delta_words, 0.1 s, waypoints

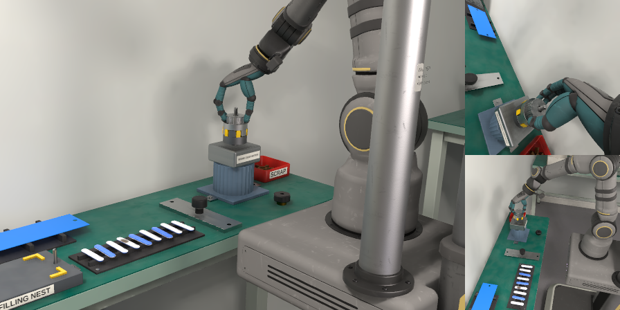R 15 298 1310, 0 100 1, -94 0 33, 33, tips 13 15 105, 20 59 105, 5 60 105. Base. Camera 1264, 1 28 96, 100 -3 0

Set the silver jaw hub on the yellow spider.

R down 1 close 1t500500500i500501500m500501500 B500500500
